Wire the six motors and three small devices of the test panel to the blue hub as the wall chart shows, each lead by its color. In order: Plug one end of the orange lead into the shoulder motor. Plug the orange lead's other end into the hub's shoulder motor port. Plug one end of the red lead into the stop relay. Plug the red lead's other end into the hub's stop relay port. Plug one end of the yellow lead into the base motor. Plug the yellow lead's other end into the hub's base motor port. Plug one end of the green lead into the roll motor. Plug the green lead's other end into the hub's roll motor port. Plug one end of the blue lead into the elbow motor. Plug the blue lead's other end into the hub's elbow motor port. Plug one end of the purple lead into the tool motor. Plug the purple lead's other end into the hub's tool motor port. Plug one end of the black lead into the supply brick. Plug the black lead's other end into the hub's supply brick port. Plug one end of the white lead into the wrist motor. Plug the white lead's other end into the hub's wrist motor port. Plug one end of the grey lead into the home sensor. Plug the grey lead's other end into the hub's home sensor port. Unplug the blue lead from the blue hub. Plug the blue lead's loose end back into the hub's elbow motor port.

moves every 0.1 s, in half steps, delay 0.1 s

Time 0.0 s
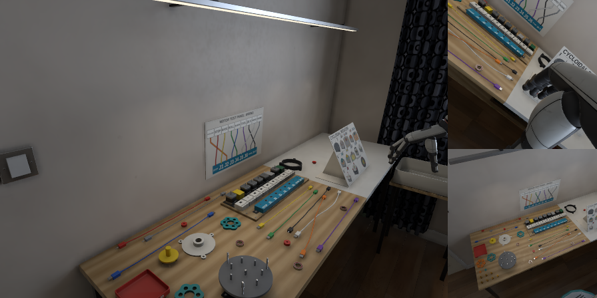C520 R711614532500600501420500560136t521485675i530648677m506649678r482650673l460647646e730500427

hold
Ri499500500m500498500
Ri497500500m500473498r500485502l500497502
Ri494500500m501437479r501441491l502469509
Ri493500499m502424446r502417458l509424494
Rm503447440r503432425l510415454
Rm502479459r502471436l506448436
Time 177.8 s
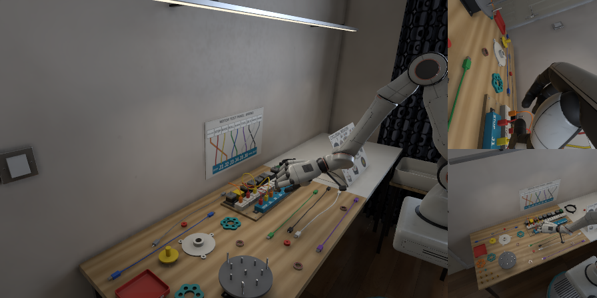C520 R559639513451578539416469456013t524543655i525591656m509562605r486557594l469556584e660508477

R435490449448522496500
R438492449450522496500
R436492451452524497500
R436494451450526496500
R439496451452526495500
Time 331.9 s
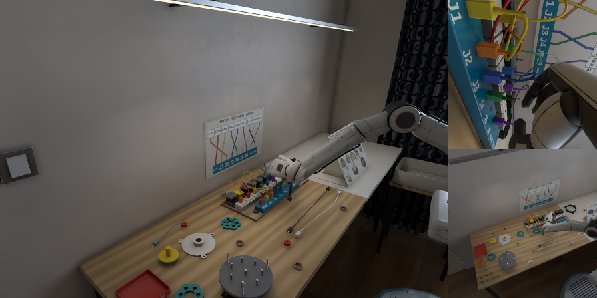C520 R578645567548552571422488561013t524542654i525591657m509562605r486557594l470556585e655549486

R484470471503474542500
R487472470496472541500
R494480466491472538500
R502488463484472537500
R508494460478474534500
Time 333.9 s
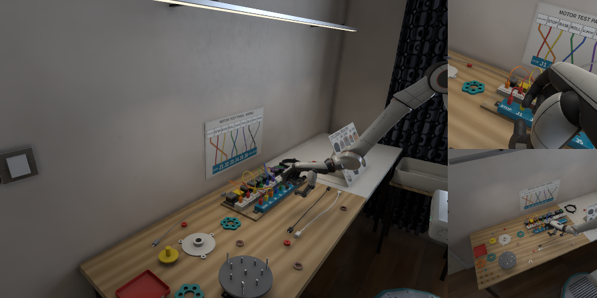C520 R573642518453587486423468556013t524543654i525591657m509562605r486557594l470556585e686515489

R508518460466498486500
R506516459471500483500
R506516459476500482500
R505518457479502482500
R505528457481504482500
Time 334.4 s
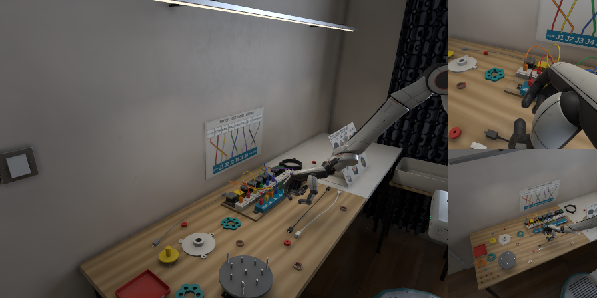C520 R574648504465584460420495560013t524543654i525591657m509562605r486557594l470556585e684516489

R501538456486504483500
R497548466493502490500
R495550476
R496540487
R498526493
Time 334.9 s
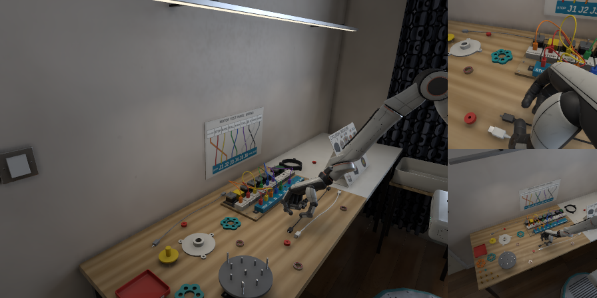C520 R574660494474583451422511561013t524543654i525591657m509562605r486557594l470556585e677521488

R501510496
hold
hold
hold
R493500493
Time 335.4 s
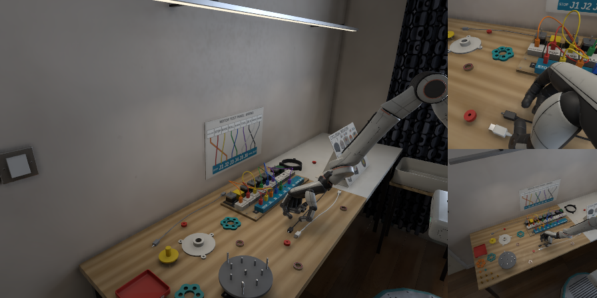C520 R573663493473583452422511561013t524543654i525591657m509562605r486557594l470556585e675524488

R483504486
R479514482
R483520483
R491524489
R497524497
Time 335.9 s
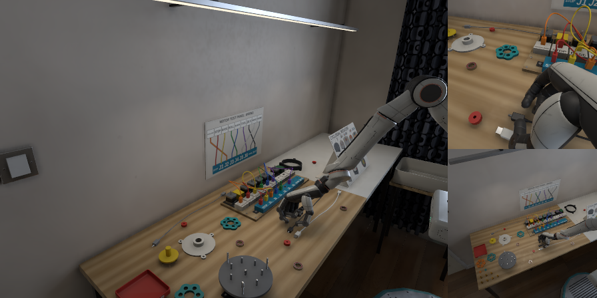C520 R569667489474583451422511561013t524543654i525591657m509562605r486557594l470556585e671527487

R500520500
R503512500
R503504500
hold
hold
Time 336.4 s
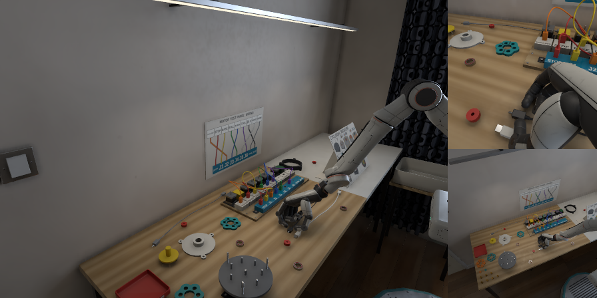C520 R568671489473583452422511562013t524543654i525591657m509562605r486557594l470556585e668530487

Rt500505501i500495500
hold
Rt500504500i500494500
Rt500503500i501494500
Ri501494500
Rt500502500i501494500
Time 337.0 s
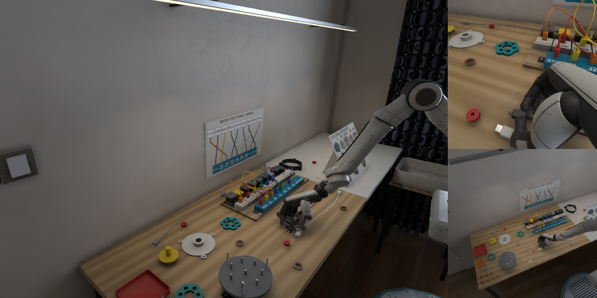C520 R568671489473583452422511562003t524548655i526583657m509562605r486557594l470556585e668530487

Rt500503499i500494499
Rt500501498i500497498l500500499
Rt501506497i501494496m500500496r500501496l500500497
Rt501510495i502490494m500499495r500500496l501500496
R503494500t501510496i502491495m500500495r500500496l501501496
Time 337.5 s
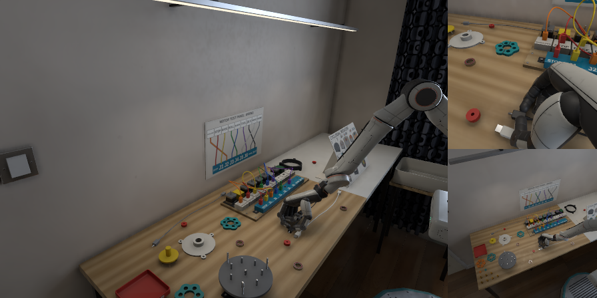C520 R568671489473583452422511562001t524549654i526580657m509562603r486557592l470556583e668530487

R503484500t501505498i501495497m500500495r500500496l501501496
R501474501m500500496r500500496
R501466501m500500496r500501496l500501497
R503472500m500500496r500501496l500501497
R501484499m500500496r500501496l500501497
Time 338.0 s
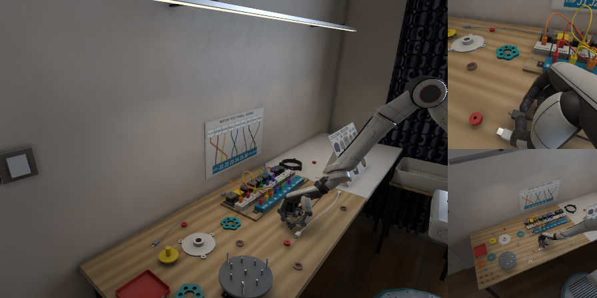C520 R568665489473583452422510562001t525549655i526580657m509562596r486557585l470557577e671527486

Rm500500496r499501496l500501497
Rm500501496l500501497
Rr499502498
Rm500502498
R504492501
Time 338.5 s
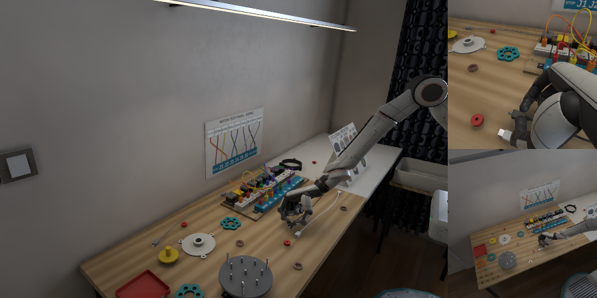C520 R568665489473583452422511562002t525549655i526580657m509563590r486559580l469559573e671526486

R504484501500496500500r500502499
R506472503501490501500
R509460503500486503500
R511450503499482501500
R511442503499478501500t500506497
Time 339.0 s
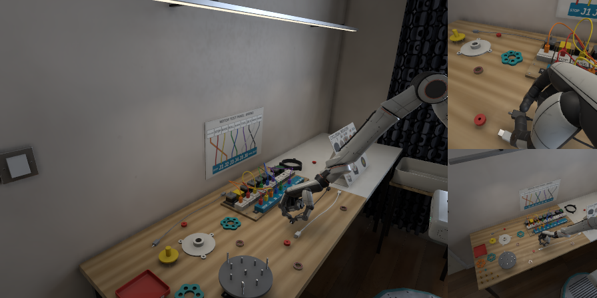C520 R570658489476583450417509556002t525549655i526580657m509564589r486561580l469559572e674523487

R511432503500474503500t500508496i501493496
R514424503500472503500t501509496i502492495
R518408501499466501500t501510495i502490494
R523392502497458503500t501511495i502489494
R528382505499454504500t501513494i502488493
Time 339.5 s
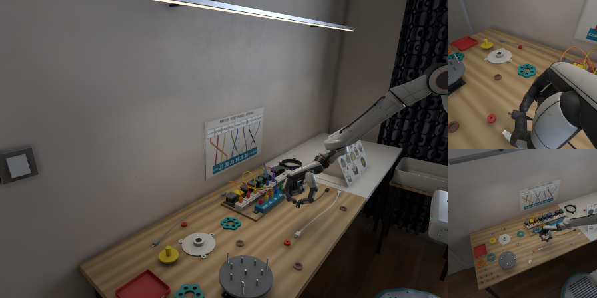C520 R573641489486583446407507536002t525549655i526580657m509564589r486561580l469559572e684516488

R535380507499452501500
R543384505499452501500
R547382506499452501500
R548384505497452503500
R548386505497452503500
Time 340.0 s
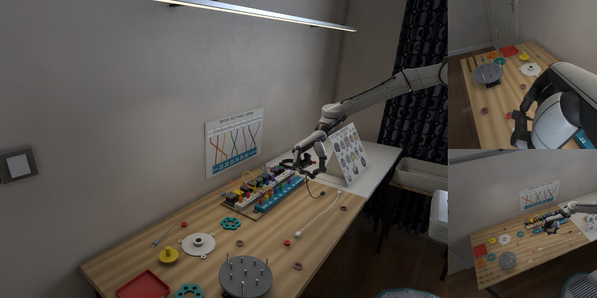C520 R585606490508584446401503490002t524549655i526580657m509564589r486561580l469559572e694510489

R547388504496452501500
R547386504496452501500
R543406516497458500500
R533434541496464499500
R518480568493476496500
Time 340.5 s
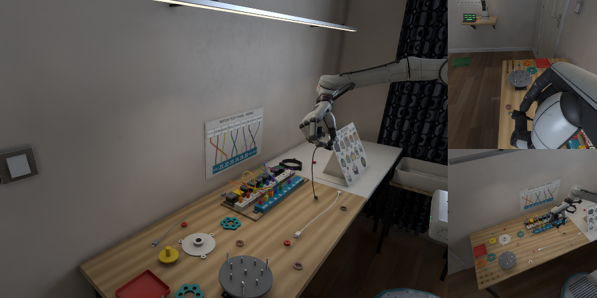C520 R597579494526585453412501453002t524549655i526580657m509564589r486561580l469559572e696510490

R501524593491488494500
R493552608
R490560610
R490558608501498501500
R492558606506498506500
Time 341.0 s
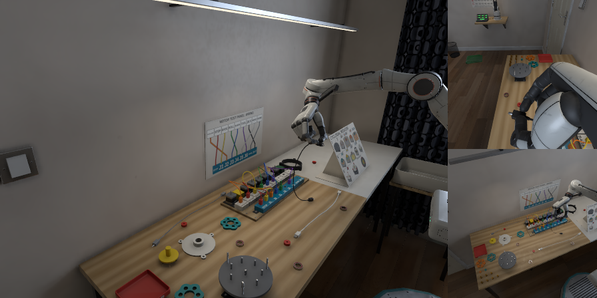C520 R597588520531582453416501446002t524549655i526580657m509564589r486561580l469559572e684525506

R491552595516496513500
R490544579530494521500
R491526550530494521500
R496510521519496512500
hold
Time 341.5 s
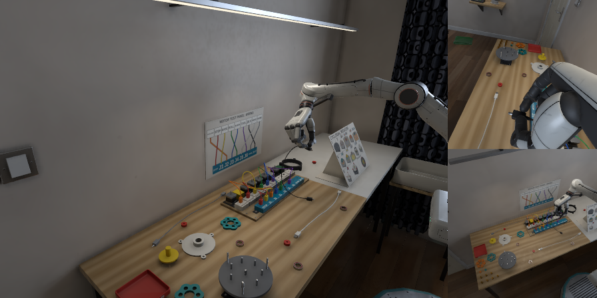C520 R593599541522592469418500443002t524549655i526580657m509564589r486561580l469559572e680535516

R500498500t501511495i502490495l500501500
Rt501507497i501494497r500501499l500501499
Rt501505497i501495497
hold
R501498496
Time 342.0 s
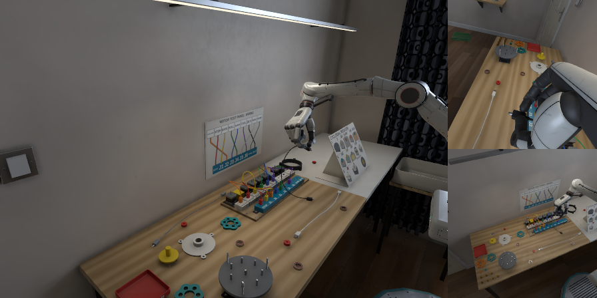C520 R593600542521593470418500442002t524549654i526580657m509564589r486562579l468560572e681534515

hold
hold
hold
R496510521516496512500
R492522543530494524500
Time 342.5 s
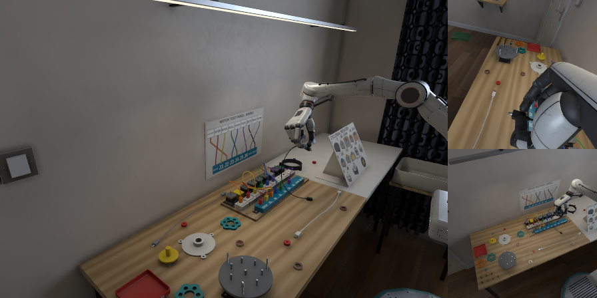C520 R593600542520594472419500442002t524549654i526580656m509564589r486562579l468560572e681534515

R492526548537492528500t501506497r499500500l501500501
R491526550540492531500t501508497i501493497
R491526550540492531500t501509496i502492496
R492524548537492531500t501510496i502491495
R492524545536492529500t501512495i502489494
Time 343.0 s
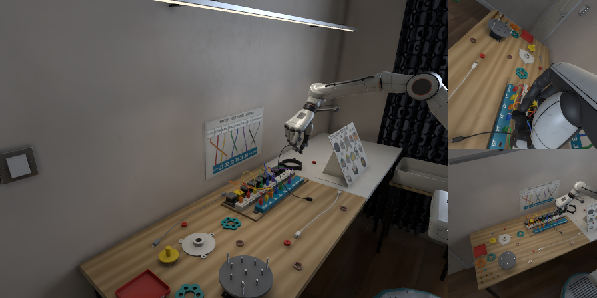C520 R588608557496600505423500436002t525549654i526580657m509564589r485562579l469560572e687525511

R492524543534494528500t501513494i502488493
R492522540532494528500
R493520538529494528500
R495520537527494526500
R496520535527494524500
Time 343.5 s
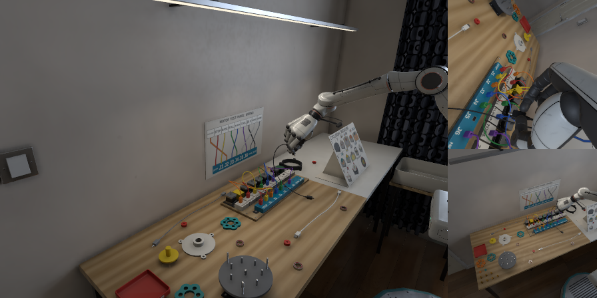C520 R584614570470591530427499431002t524549654i526580657m509564589r485562579l469560572e692520508

R496520533526494522500
R496520533523496522500
R496518530520496522500
R496518530520496522500t502511495i502489494
R496518530522494521500t502513494i502488493
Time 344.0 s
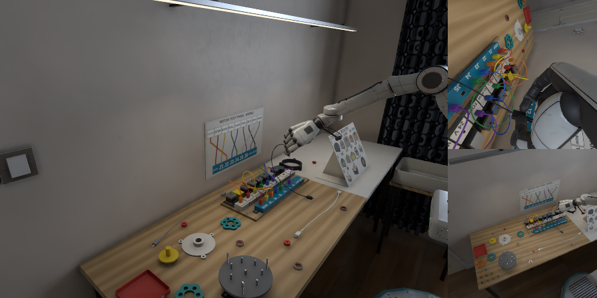C520 R581619579452574546431499428002t524549654i526580657m509564589r485562579l469560572e694519509

R495522531522496521500
R495534534520496522500t502511495i502490494
R495550531517496520500t501512495i502489494
R495580528513496513500t501513494i502488493
R492600523
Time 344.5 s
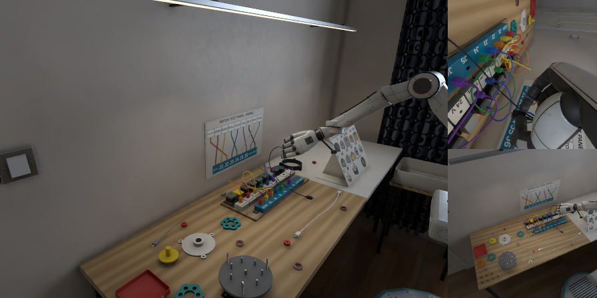C520 R578626588439557555433500425002t525549654i526580657m509564589r485562579l469560572e692525516

R492600520t502513494
R493576518
R497550514
R497532509
R499514504
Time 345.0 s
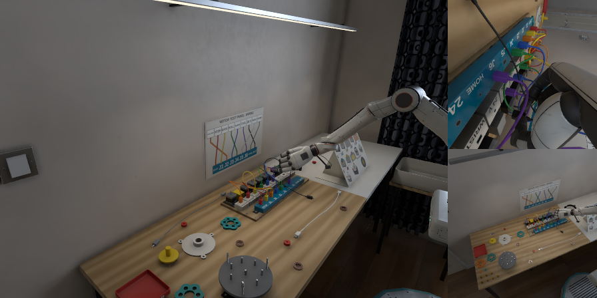C520 R576649594437554555434500425002t524549654i526580657m509564589r485562579l469560572e685540526

R500502500t501509496i502492496
Rt501505498i501495498r500500499
hold
Ri501495497
hold
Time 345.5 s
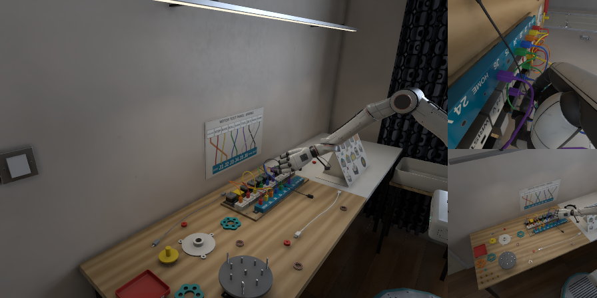C520 R576651595437554556434500425002t525549654i526580657m509564589r485562579l469560572e685542527

hold
hold
hold
hold
R501500499
R499506501499500501500
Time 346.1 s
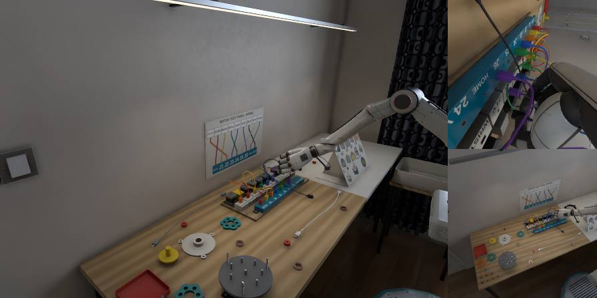C520 R576651595437554556434500425002t525549654i526580657m509564589r485562579l469560572e685542527

R496514504496500501500
R496520504
R497520503
R500516500
R500508500t500507498i501493497
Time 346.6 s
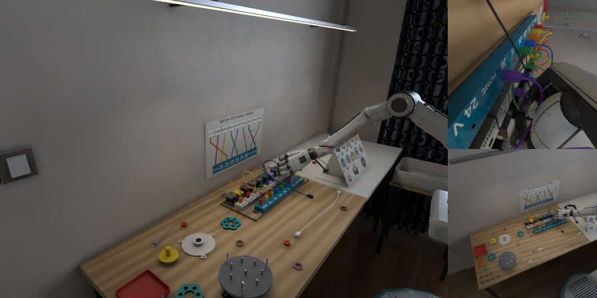C520 R575655595437555554434498425002t525549654i526580657m509564589r485562579l469560572e684546529

R501504499
R503504497
hold
R504504499t501508496i501492496
Rt502510495i502490495
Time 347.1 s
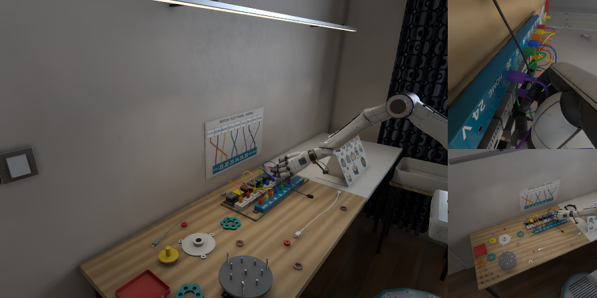C520 R575657595437555555434499425002t524549655i526580657m509564589r485562579l469560572e683547529

R504502499t502511495i502489495
R503502497t502513495i502488494
Rt502514494i502486493
Rt503515493
Rt503515493i503485492
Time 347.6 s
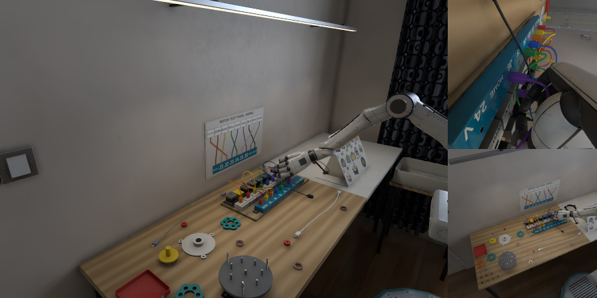C520 R575657595437555555434499425002t523549655i526580657m509564589r485562579l469560572e683547529

hold
R504502499
R506504497
hold
hold
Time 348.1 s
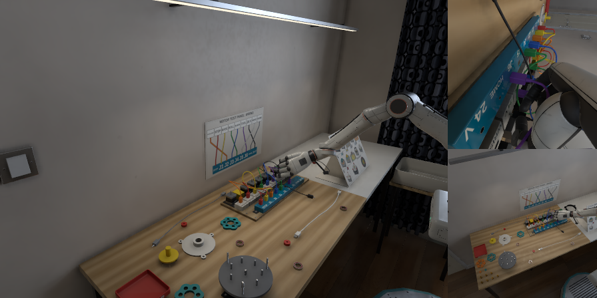C520 R575657595436555555434499425002t523549655i526580657m509564589r485562579l469560572e683547529

R503504500
R503506500
hold
R503506500
hold
hold
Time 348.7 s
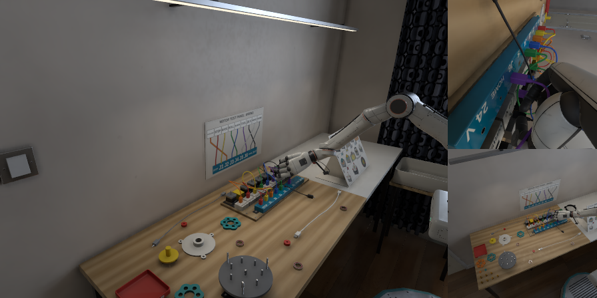C520 R575657595436555555434499425002t523549655i526580657m509564589r485562579l469560572e683547529

hold
hold
R504506499
R506508500
R506508500
hold
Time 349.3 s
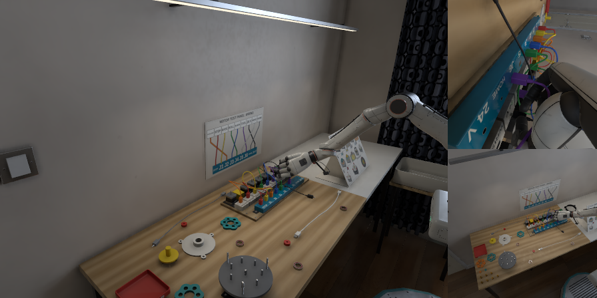C520 R575658595436555555434499425002t523549655i526580657m509564589r485562579l469560572e683547529

hold
hold
R504502499t503514494i503487493m500500501r500499501l501499501
R504498499t502508496i501494496m500498507r500497504l502498505
R503496500t502501498i500502498m500498512r500499507l502497509
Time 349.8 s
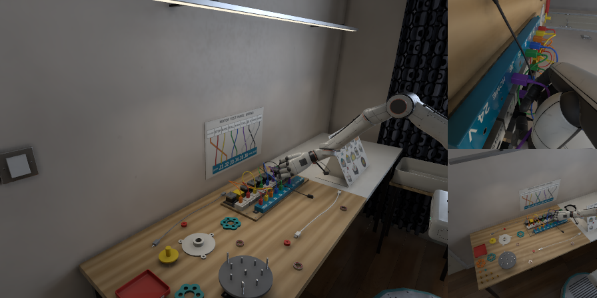C520 R576658595437555554434498425001t523549655i527580657m509564590r485561580l469559573e683547529

R501494501500502500500t502499499i499505499m500501511r500498508l501497510
R500488500499512501500i499505500m500500509
R499484499500522500500r500500503
R499482499500526500500m500500502r500500503l500500502
R497482500500524500500m499500501r500500503
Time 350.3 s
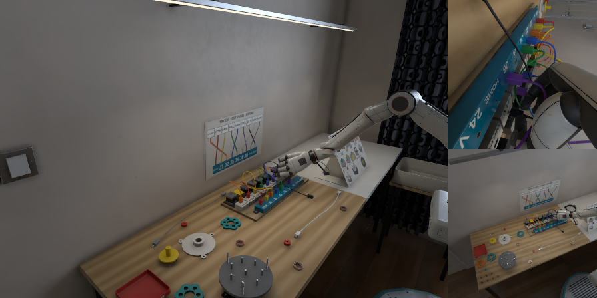C520 R576656595441555559428498431004t525549654i525586657m509562604r486558589l470556583e683544527

R497484503501506501500i500499500
R496486504501488501500m500500501r500499502
R500492508499480501500
R499496507497480503500
R500500503499488501500
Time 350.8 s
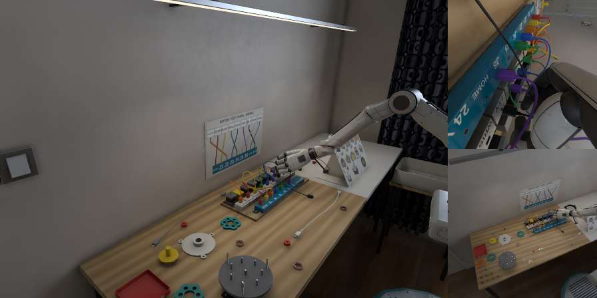C520 R575653596441555559428497430004t525548654i525585657m509562605r486557593l469556585e683543526

hold
hold
hold
Rt499502501i500497500
Rt500504500i501495500
R503500497t500504500i501495500
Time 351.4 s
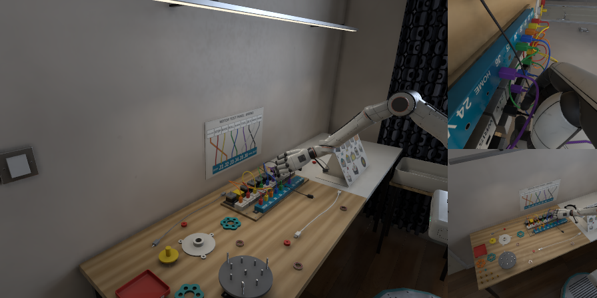C520 R574653597438555557431496428002t524549655i525584657m509562605r486557593l469556585e684545528

Rt500504500i501495500
Ri500495500
R501502501t500498500i500495500
R501506501t500503498i500496498l501500499
R501510501t501511495i502489494m500500496r500500497l501500497
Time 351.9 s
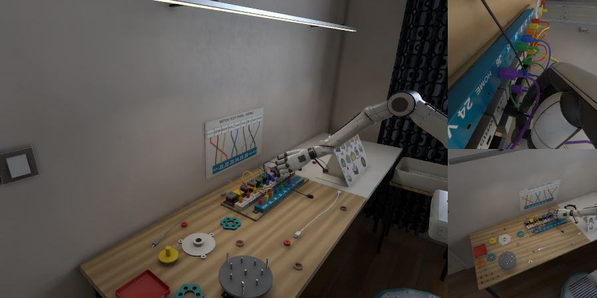C520 R574653597438555557431496428000t524552655i526577657m509562605r486557593l469556585e684545528

R503514500t502519491i503484490m500499495r500500496l501501496
R504516499t503520490i504482489r500500496l501501496
R506520497m500500495r500500496l501501496
R507520501t503518491i499482489m500500495r500501496l501501497
R504518501m500500496r500501496l500501497
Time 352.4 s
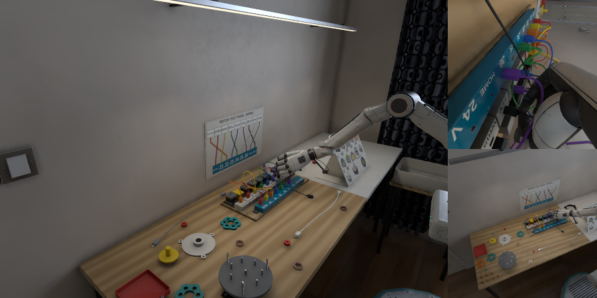C520 R574654597438555556431496428000t521556653i527576656m509561599r486557588l470557580e683546528

R504522501m500500496r500501496l500501497
R506526500m500500496r500501496l500501497
Rm500500496r500501496l500501497
Rm500501497l500501497
Rm500501497r499502498
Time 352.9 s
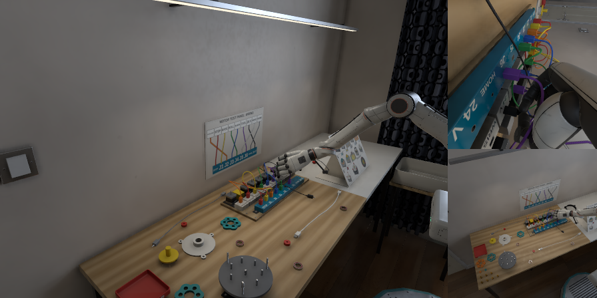C520 R574654597438554557431496428000t521556654i527576656m509562592r486559581l469559574e683547529

hold
Rm500502499r499502499
hold
R507516501t505510494i502489493m500500503r500499502l501499502
R507506501t503496500i499503498m500499508r501496505l502496505
R508504500t503487503i498513500m500498514r500497511l501497510
R513498493t502485504i498515501m500498511r500499510
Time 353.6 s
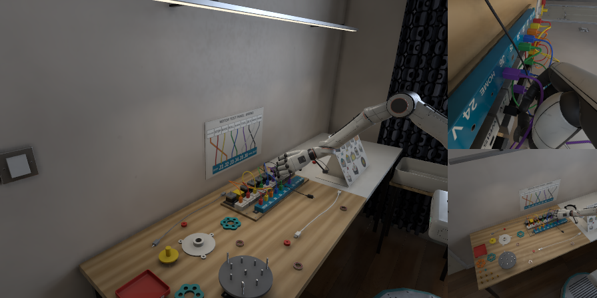C520 R574654597438555556431496428000t522556653i528577656m509563593r486559583l470557575e683546528

R521486481500498500500t501488503i497514502m499500508r500500506l500500505
R531470471t500496499i498505501r500500503l500500503
R547456460497498497500t500500498i499500500r500500502
R554446453493496493500i500497500
R547448457486492486500
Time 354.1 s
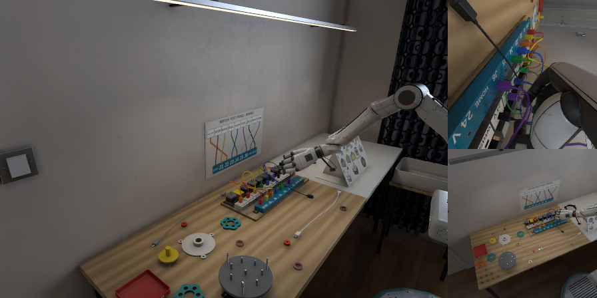C520 R581650591438556555431496427014t524542655i524593657m509562606r486557593l470556585e687538525

R533460468481490479500
R525468477481490476500
R525468477481490476500
R529472470480488475500
R531482463477488472500
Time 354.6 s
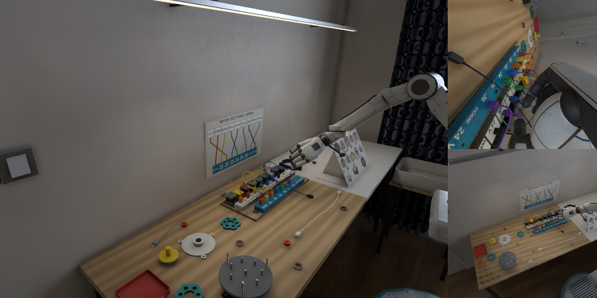C520 R592639580446574539438496422013t524543655i524591657m509562606r486557594l469556585e694527519

R533490454475486468500
R536494449477486464500
R539496443477484461500
R540496439475484459500
R544498437475482457500
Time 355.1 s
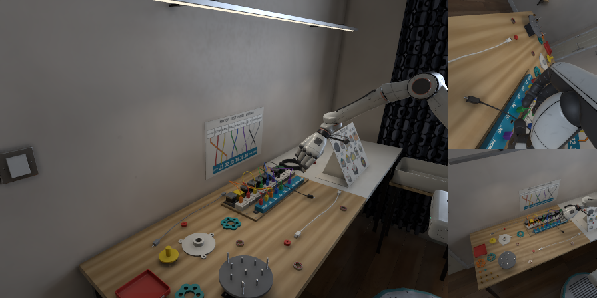C520 R602638565469594516448497415013t524543655i524591657m509562606r486557594l469556585e693526517

R546498433477482455500
R547500431478482451500
R546500430479482449500
R544502431479482449500
R544502431482482449500
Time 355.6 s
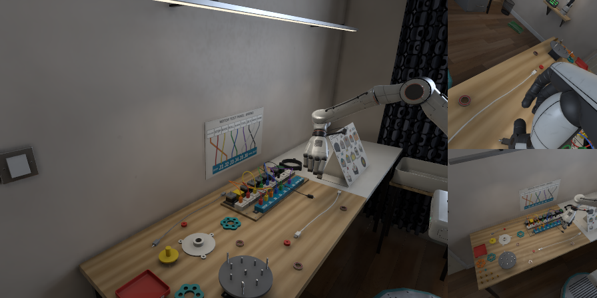C520 R617639546509599495462499407013t524543655i524591657m509562606r486557594l469556585e686531517

R539502443487484456500
R532502453490488465500
R525502466491492475500
R515500479494494483500
R510500490
